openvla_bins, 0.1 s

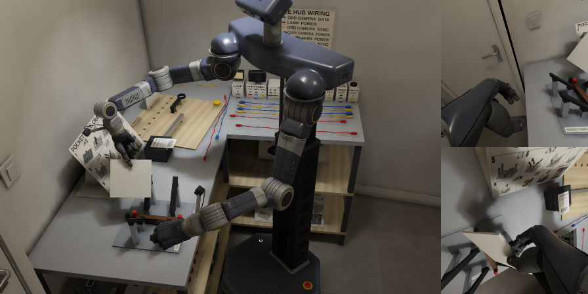R -356 66 1650, 46 88 -7, -8 13 99, 0, tips 16 40 125, 24 55 125, 7 55 125, -10 43 56, -22 42 51. L -169 293 1343, -18 53 83, 98 1 20, 38, tips 15 -21 125, 23 -73 126, 6 -74 125, -10 -40 66, -21 -39 59. Base. Camera 1260, -5 -80 -60

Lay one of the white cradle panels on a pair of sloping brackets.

145 134 130 127 137 127 1 128 128 128 128 128 128 128 128 128 128 128 128 128 128 128 128 128 128 128 128 128 100 128 128 128 128 128 128 128 128 128 128 128 128 128 128 128 128 128 128
